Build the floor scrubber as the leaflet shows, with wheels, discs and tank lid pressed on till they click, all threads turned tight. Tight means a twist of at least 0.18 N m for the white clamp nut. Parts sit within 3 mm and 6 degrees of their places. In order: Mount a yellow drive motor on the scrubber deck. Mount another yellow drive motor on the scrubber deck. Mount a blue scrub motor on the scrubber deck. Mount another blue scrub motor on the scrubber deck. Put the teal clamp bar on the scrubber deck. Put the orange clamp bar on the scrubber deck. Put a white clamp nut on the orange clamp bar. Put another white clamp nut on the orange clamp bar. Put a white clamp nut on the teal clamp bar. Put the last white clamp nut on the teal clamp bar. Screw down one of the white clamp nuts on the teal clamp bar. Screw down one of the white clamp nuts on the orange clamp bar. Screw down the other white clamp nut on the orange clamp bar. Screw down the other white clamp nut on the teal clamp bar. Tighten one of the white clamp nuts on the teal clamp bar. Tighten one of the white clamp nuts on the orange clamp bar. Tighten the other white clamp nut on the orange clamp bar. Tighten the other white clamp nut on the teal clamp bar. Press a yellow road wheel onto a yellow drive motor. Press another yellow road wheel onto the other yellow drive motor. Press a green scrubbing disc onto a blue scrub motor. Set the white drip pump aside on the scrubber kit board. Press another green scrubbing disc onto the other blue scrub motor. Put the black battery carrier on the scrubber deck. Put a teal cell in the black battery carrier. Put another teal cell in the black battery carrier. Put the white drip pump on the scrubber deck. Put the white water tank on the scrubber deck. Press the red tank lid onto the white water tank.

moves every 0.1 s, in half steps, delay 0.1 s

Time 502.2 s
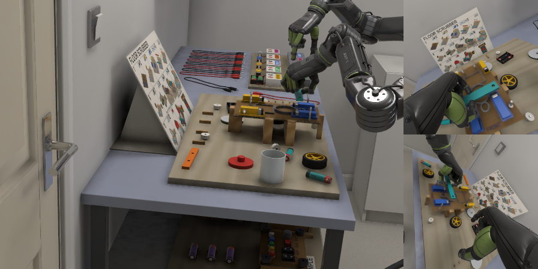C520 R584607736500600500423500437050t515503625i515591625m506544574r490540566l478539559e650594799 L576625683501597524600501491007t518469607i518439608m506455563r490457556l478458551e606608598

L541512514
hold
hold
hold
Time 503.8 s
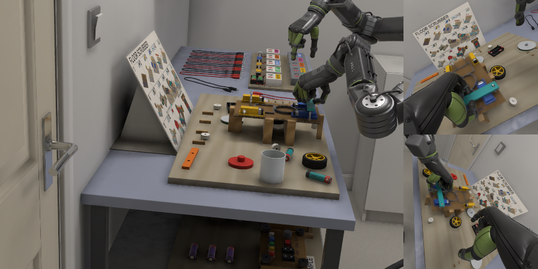C520 R583608736500600500423500437050t515503625i515591625m506544574r490540566l478539559e650594799 L583633686503597523599499488007t518469607i518439608m506455563r490457556l478458551e607612600

L502510497
hold
hold
L503498499
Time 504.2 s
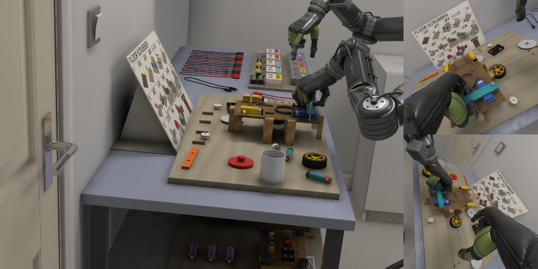C520 R583607736500600500423500437050t515503625i515591625m506544574r490540566l478539559e650594799 L583635686503597523599499489007t518469607i518439608m506455563r490457556l478458551e608613599

hold
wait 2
L501496498t500496498i501505497
Lt499500500i500501500
Lt500502500i500498500
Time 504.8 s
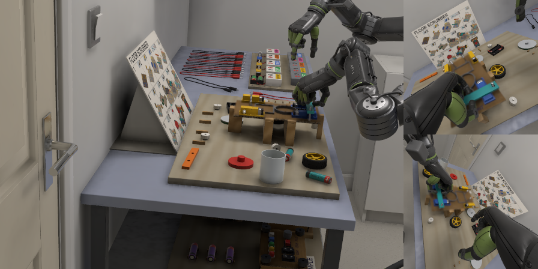C520 R583608736500600500423500437050t515503625i515591625m506544574r490540566l478539559e650594799 L583635686503597523599499489007t518469607i518439608m506455563r490457556l478458551e608613600

L502494497t500505501i500496500
L502482494t500509500i499490499m500501503r500501502l500501501
L501468491t500506499i499492499m500501507r500502506l501502505
L500464490t499502499m500502507r500501504l500501504
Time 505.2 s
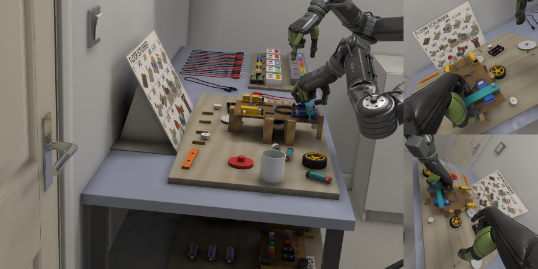C520 R583608736500600500423500437050t515503625i515591625m506544574r490540566l478539559e650594799 L583632686503597523599499488018t517477607i517431608m506456565r490457557l478459551e608613600

L500468490i500499500m500500506r501503504l501502504
L500480493m500500504r500502504l501501504
L502492497m500500503l501500504
Lm500500502r500500502
